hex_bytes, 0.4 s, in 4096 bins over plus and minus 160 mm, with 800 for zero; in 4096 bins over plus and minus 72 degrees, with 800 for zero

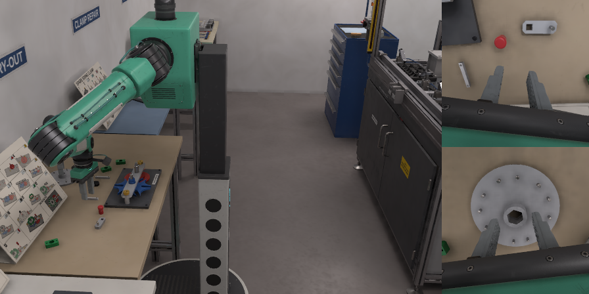R -683 963 1791, 0 100 0, 25 0 -97, 48. L -487 907 1496, 1 100 0, -31 0 -95, 34. Base. Camera 1009, 0 43 90, 100 -1 0

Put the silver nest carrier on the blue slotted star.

80880791580080080090E8017FC7FD800800800AFE800800800
